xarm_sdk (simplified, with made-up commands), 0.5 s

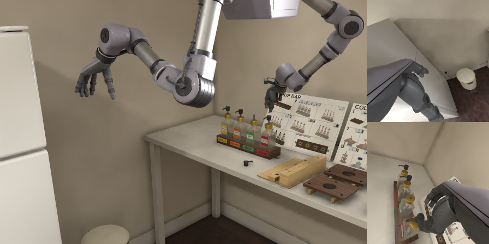R 141 -465 248, 14 4 -99, 57 -82 4, 43, tips 15 18 124, 23 75 125, 5 75 125, -11 40 66, -27 37 59. L 430 331 446, 0 0 -100, -100 0 0, 96, tips 15 12 123, 26 -105 124, 5 -106 125, -16 -106 122, -40 -102 103. Base. Camera -504 1157 703, 56 -78 -29, -82 -57 -4
right.set_servo_cartesian([141.5, -464.9, 248.0, 177.4, -7.9, 35.3])
right.set_gripper_position(377)
right.move_thumb(15.2, 17.8, 124.0)
right.move_index(23.0, 75.2, 125.1)
right.move_middle(5.0, 75.4, 124.8)
right.move_ring(-11.3, 40.3, 66.1)
right.move_little(-27.0, 37.5, 59.5)
left.set_servo_cartesian([429.8, 330.8, 445.8, 180.0, 0.0, -90.0])
left.set_gripper_position(850)
left.move_thumb(15.0, 12.0, 123.1)
left.move_index(25.9, -105.4, 124.4)
left.move_middle(5.0, -106.2, 125.3)
left.move_ring(-16.1, -106.3, 121.7)
left.move_little(-39.7, -102.0, 103.2)
base.move(0.0, 0.0, 0.0)

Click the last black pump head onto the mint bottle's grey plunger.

right.set_servo_cartesian([172.4, -440.0, 243.0, 177.7, -7.1, 58.5])
right.set_gripper_position(384)
right.move_thumb(14.7, 18.2, 124.3)
right.move_index(23.0, 76.2, 125.1)
right.move_middle(5.0, 76.0, 124.8)
right.move_ring(-11.4, 40.3, 65.9)
right.move_little(-27.3, 37.6, 59.5)
left.set_servo_cartesian([429.9, 330.8, 446.2, 180.0, 0.0, -90.0])
left.move_thumb(15.0, 11.9, 123.1)
base.move(0.1, 0.0, 0.0)
